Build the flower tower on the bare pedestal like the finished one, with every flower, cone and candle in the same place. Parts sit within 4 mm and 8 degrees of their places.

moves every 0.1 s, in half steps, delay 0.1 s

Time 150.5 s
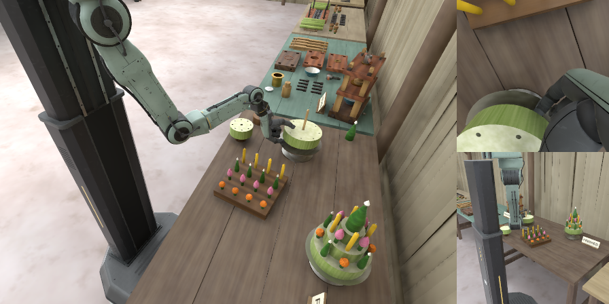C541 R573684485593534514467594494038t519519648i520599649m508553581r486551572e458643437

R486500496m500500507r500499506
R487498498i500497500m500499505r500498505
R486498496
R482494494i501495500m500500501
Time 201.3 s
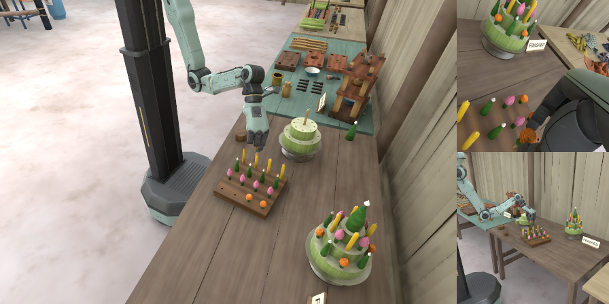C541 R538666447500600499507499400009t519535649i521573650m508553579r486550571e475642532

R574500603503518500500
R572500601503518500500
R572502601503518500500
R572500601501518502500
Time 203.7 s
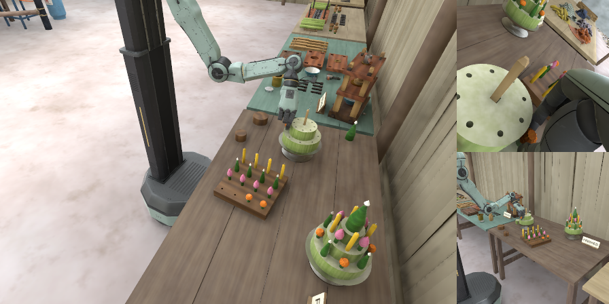C541 R573678494499600500477499403010t519534649i521574651m508553579r486550571e495637546

Rt500499500
Rt500499500i500501500
Rt500497500i499503500
Rt501494499i499508499m500500502r500499503
Rm500501504r500499506
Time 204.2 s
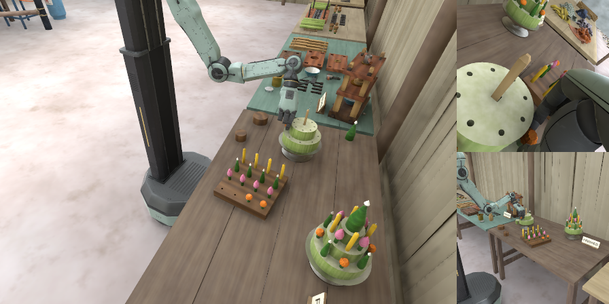C541 R573678494499600500477499403013t519532649i521575651m508553579r486550571e494637546

Rt500498500m500501505r500499506
R500498500t500501500m500501505r500499505
R500488500m500500503r500500503
R499474496m500500503r500500502
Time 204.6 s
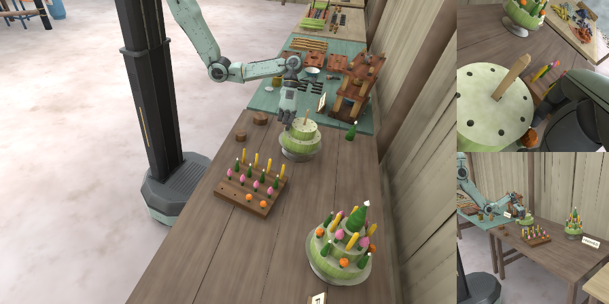C541 R573678494499600500477499403021t520528649i520583650m508554584r487549577e494637546

R491456484500498500500
R483442467500496500500m500500502r500500501
R468454438501492502500m500500502
R455476410501488502500
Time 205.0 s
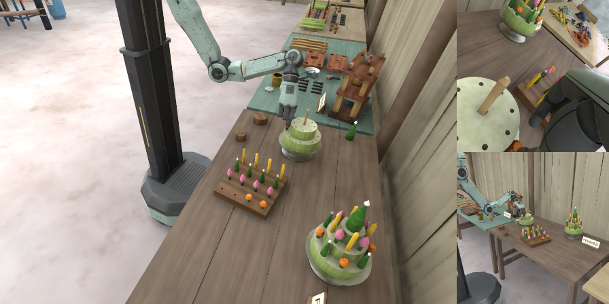C541 R571669491499600499479499402020t520529648i520583650m508554587r487549579e495636544

R447492393500488500500m500499502
R443498389499486498500
R441500387499486498500
R441500387500486500500
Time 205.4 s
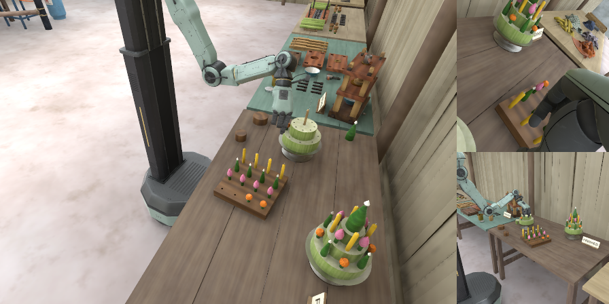C541 R560665469499600500489500401019t520529648i520583650m508553589r486549580e488638536

R443500386500486500500
R443502386497486500500
R443500386497486500500
R443500386499486498500
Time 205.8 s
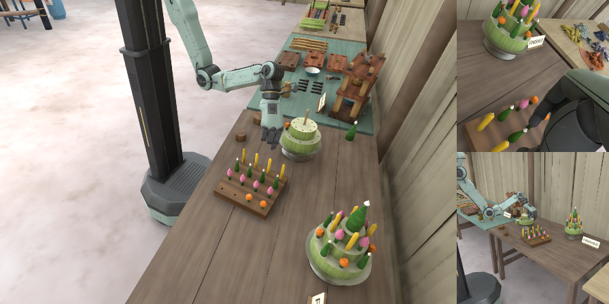C541 R546665443499600501500501400019t520529648i520583650m508552589r486549580e482638526

R443506386499486498500
R443518389499486498500
R449540399499488498500
R458558415497490500500
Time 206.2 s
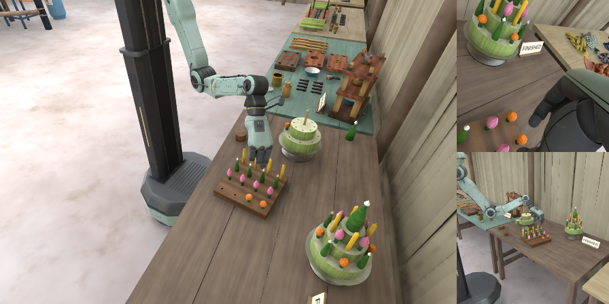C541 R531668416500600501512501401019t520529648i520583650m508552589r486549580e476634511

R473552447497494500500
R488534473
R496518493
hold
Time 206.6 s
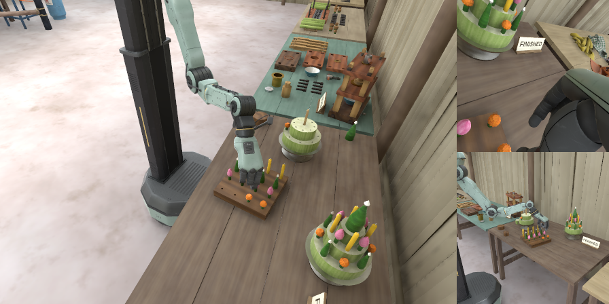C541 R526677405500600501516501401019t520529648i520583650m508552589r486549580e474632508

R501500502
hold
hold
hold
R501500502
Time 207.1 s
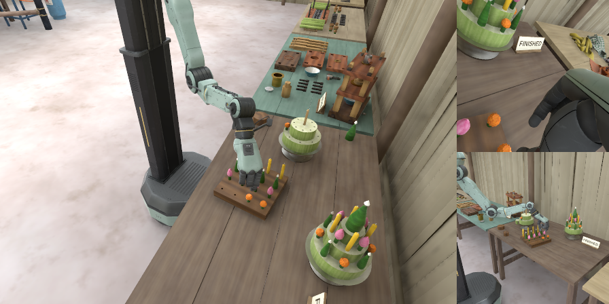C541 R526678405500600500516500401019t520529648i520583650m508552589r486549580e474632508

hold
R501500502
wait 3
R500506500
R500518500
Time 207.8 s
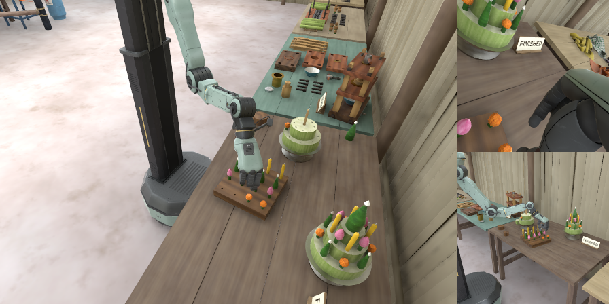C541 R526678405500600500516500401019t520529648i520583650m508552589r486549580e474633508

R500544500
R500564500500498500500
R500572500
R500568500499500498500t500501500
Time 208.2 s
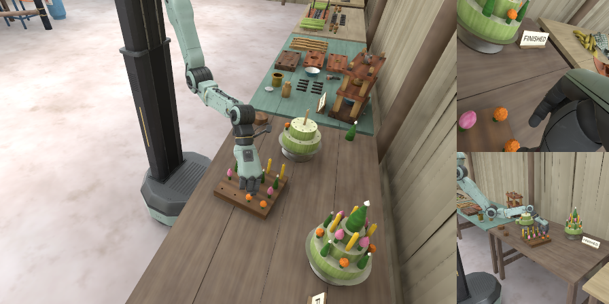C541 R526687405499600501516501401019t520529648i520583650m508552589r486549580e474633509

R500548500t500504500i500497500
R500526500
R501510502t500504500i500497500
Rt499504500i500497500
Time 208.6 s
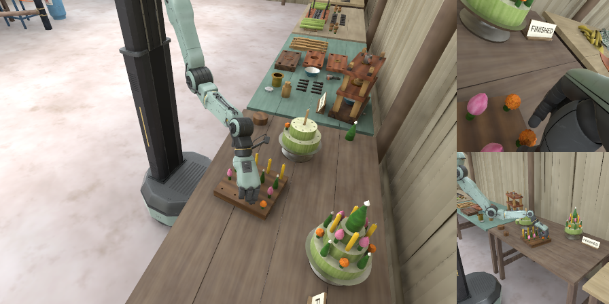C541 R526699405500600500516500401015t520533648i520581650m508552589r486549580e474633509

Ri500497500
Rt500503500i500497500
Rt500503500i500496500
Rt500504500
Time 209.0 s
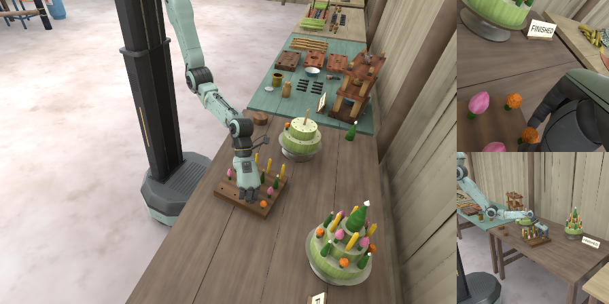C541 R526699405500600500516500401010t519536649i521578650m508552589r486549580e474633509

R500498500t500501500i500499500
R500492500t501504499i501496499m500500498r500500498
R500480500m500499496r500500496
R501452502t501506499i501494499
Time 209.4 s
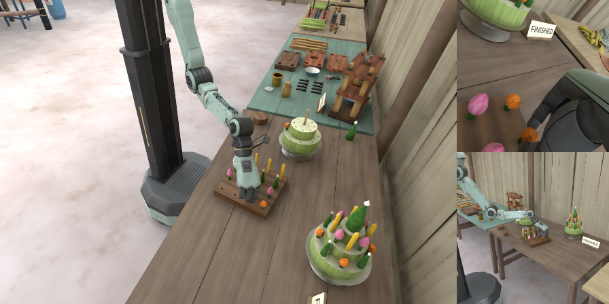C541 R526696405500600500516500401008t520538649i521576650m508552588r486549578e474633509

R505424506m500500496r500500496
R518404519500502500500m500500496r500500497
R534394534501506502500m500500496r500500497
R551396548501508502500m500500496r500501497
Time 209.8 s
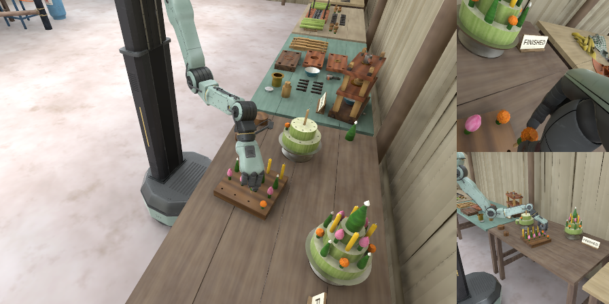C541 R529680408501600499515499401007t520538649i521576650m508552583r487549574e474634510

R563406559501508502500
R572422570501510502500
R579440578501510502500m500501499r500501499
R587464584503512500500
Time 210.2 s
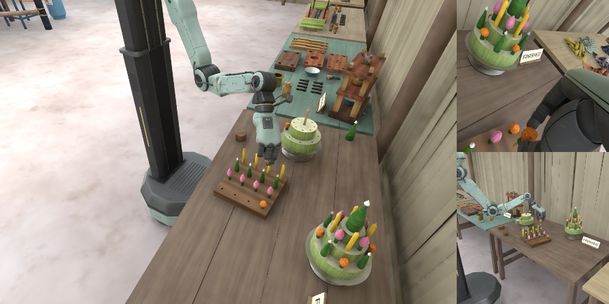C541 R546659424500600499507499400007t520538649i521576650m508552580r486550571e485632514

R589482587503512500500
R589494587501512502500
R588500586500512500500
R589500587500512500500
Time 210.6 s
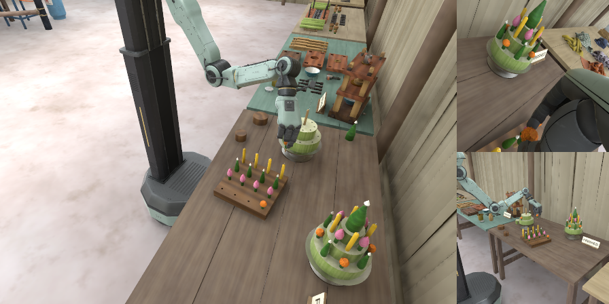C541 R566657443500600500497500400008t520538649i521576650m508553579r486550571e497628521

R588500586501512502500
R588498586503512500500
R586500587502512499500
R586500587500510500500
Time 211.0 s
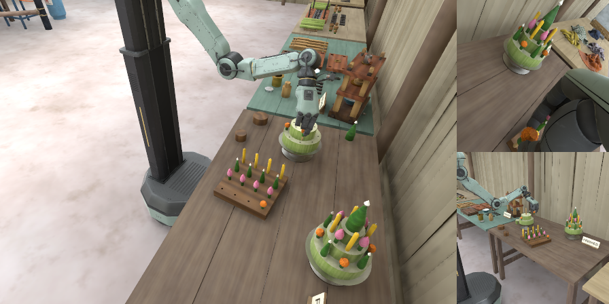C541 R586657462500600500487500401008t520538649i521576650m508553579r486550571e510621528

R585500585500510500500
R580506576502510499500
R570518567502510499500
R550538550502508499500
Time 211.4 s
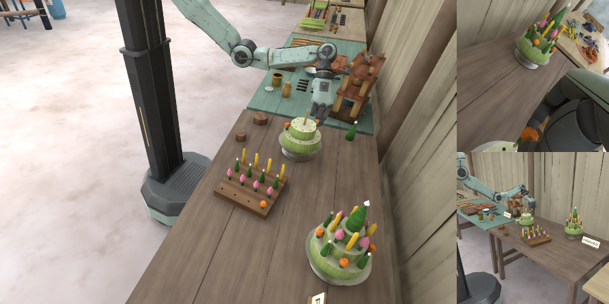C541 R602658477499600500480500402008t520538649i521576650m508553579r486550571e521612533

R530554530
R514548514
R504532505
R499514498
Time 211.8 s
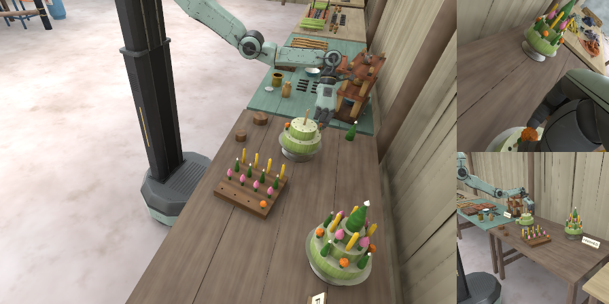C541 R608669483499600501478500403008t520538649i521576650m508553579r486550571e528604536

R499504498
hold
hold
R500502503494500502500
R500506503490500503500
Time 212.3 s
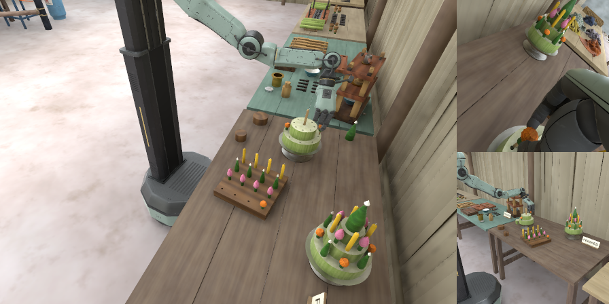C541 R608670483500600501478501402008t520538649i521576650m508553579r486550571e528604536

R500510503
R500514503
R500518500
R500520500
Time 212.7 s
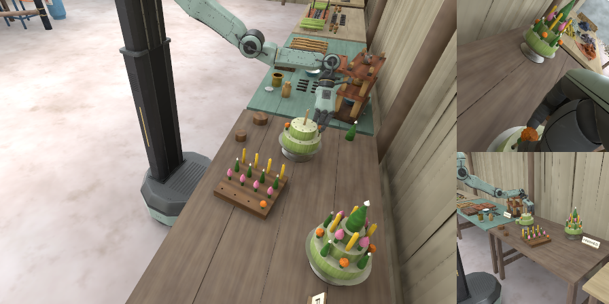C541 R608672484498600496478496403008t520538649i521576650m508553579r486550571e529603537

R498520501
R500520500t500504499i500496499
R500516500t500501500i500499500
R500510500t500499500i500501500
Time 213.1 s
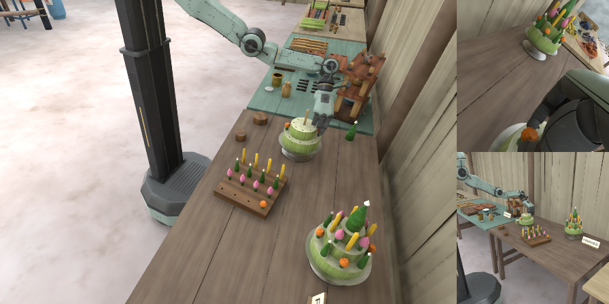C541 R608676483498600496478496403008t520538649i521576650m508553579r486550571e530601537

R500506500
Rt500499500i500501500
Rt500499500i500501500
Rt500497500i499503500
